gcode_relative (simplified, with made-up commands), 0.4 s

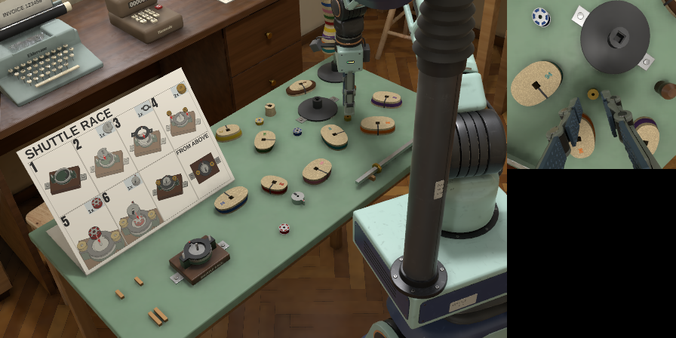R 609 -72 58, 0 0 -100, 94 -34 0, 33. Base. Camera -658 535 1042, 74 -19 -65, -33 -94 -10

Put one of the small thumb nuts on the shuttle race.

G91 G1 X2.7 Y1.2 Z-28.9
